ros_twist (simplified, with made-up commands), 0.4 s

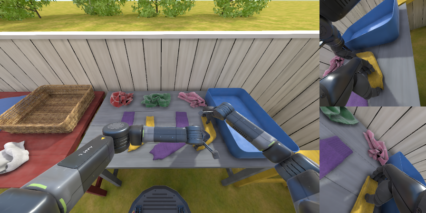R 555 -322 798, 0 -9 -100, 100 0 1, 50, tips 15 15 124, 21 79 125, 4 79 125, -12 80 122, -28 82 109. L 369 -231 798, 0 0 -100, -61 79 0, 50, tips 15 -15 124, 21 -79 125, 4 -79 125, -12 -80 122, -28 -82 109. Base. Head 0 43. Camera 95 -3 1386, 70 0 -71, 0 -100 0

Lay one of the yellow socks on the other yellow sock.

right_twist: {linear: {x: -0.001, y: 0.000, z: -0.010}, angular: {x: 0.00, y: 0.00, z: 0.00}}
right_gripper: {position: 0.049}
right_thumb: {thumb_x: 0.000, thumb_y: 0.000, thumb_z: 0.000}
right_index: {index_x: 0.000, index_y: 0.000, index_z: 0.000}
right_middle: {middle_x: 0.000, middle_y: 0.000, middle_z: 0.000}
right_ring: {ring_x: 0.000, ring_y: 0.000, ring_z: 0.000}
right_little: {little_x: 0.000, little_y: 0.000, little_z: 0.000}
left_twist: {linear: {x: 0.000, y: 0.001, z: -0.012}, angular: {x: 0.01, y: 0.00, z: 0.00}}
left_gripper: {position: 0.050}
left_thumb: {thumb_x: 0.000, thumb_y: 0.000, thumb_z: 0.000}
left_index: {index_x: 0.000, index_y: 0.000, index_z: 0.000}
left_middle: {middle_x: 0.000, middle_y: 0.000, middle_z: 0.000}
left_ring: {ring_x: 0.000, ring_y: 0.000, ring_z: 0.000}
left_little: {little_x: 0.000, little_y: 0.000, little_z: 0.000}
cmd_vel: {linear: {x: 0.000, y: 0.000}, angular: {z: 0.000}}
head: {pan: 0.00, tilt: 0.00}
